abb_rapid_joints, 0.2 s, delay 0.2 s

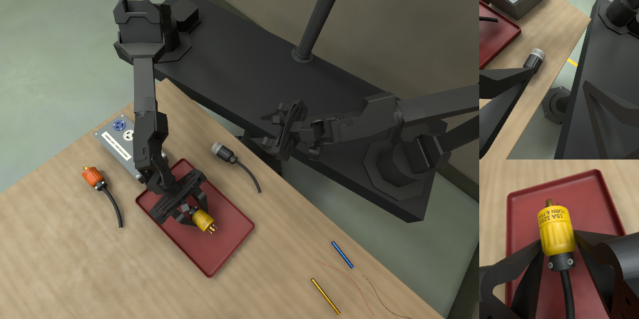R joints 38 52 48 35 50 122, 531 20 890, 13 67 -74, 99 -17 2, 37. L joints 54 4 111 46 33 120, 273 40 988, 3 -72 -70, -99 -12 8, 66. Camera 588 101 1519, -37 -11 -92, -51 86 10
T_ROB_R: MoveAbsJ [38.5,52.4,48.5,35.3,50.0,121.8], vmax, fine, tool0;
T_ROB_R: g_MoveTo 36.9;
T_ROB_L: MoveAbsJ [54.0,3.7,111.1,46.1,33.4,120.4], vmax, fine, tool0;
T_ROB_L: g_MoveTo 66.0;

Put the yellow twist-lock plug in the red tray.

T_ROB_R: MoveAbsJ [38.5,54.0,48.7,36.4,47.9,120.1], vmax, fine, tool0;
T_ROB_R: g_MoveTo 26.9;
T_ROB_L: g_MoveTo 65.7;
